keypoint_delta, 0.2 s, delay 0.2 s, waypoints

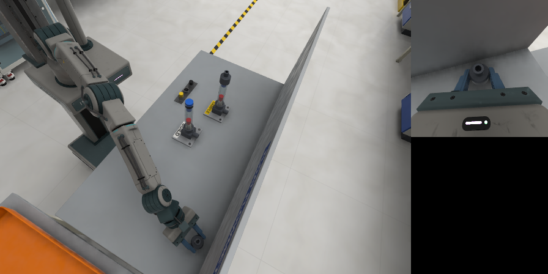R 39 788 58, 58 67 -47, -62 0 -78, 43. Camera 1664, 7 85 52, 100 -9 0

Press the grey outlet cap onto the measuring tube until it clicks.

R493420525494500492507500508
